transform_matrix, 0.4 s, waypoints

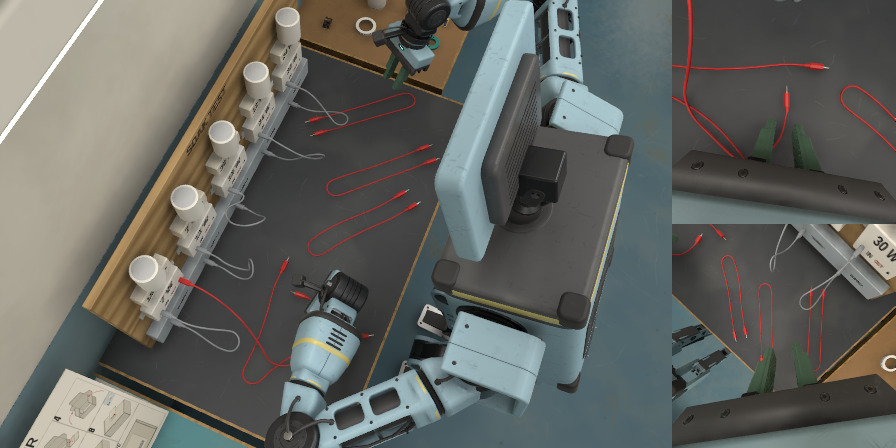R 400 -311 288, 16 23 -96, 83 -56 0, 24. L 382 179 76, 36 -6 -93, -17 -99 0, 24. Base. Camera 219 489 1446, 13 -34 -93, -92 -39 1
right matrix: 0.535 0.830 0.160 0.400 0.796 -0.558 0.235 -0.311 0.284 0.002 -0.959 0.288; gripper: 0.024
left matrix: 0.919 -0.167 0.356 0.382 -0.157 -0.986 -0.059 0.179 0.361 -0.002 -0.933 0.076; gripper: 0.024
base: 0.000 0.000 0.000

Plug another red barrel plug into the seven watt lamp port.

left matrix: 0.819 -0.011 0.574 0.411 -0.003 -1.000 -0.015 0.171 0.574 0.010 -0.819 0.063
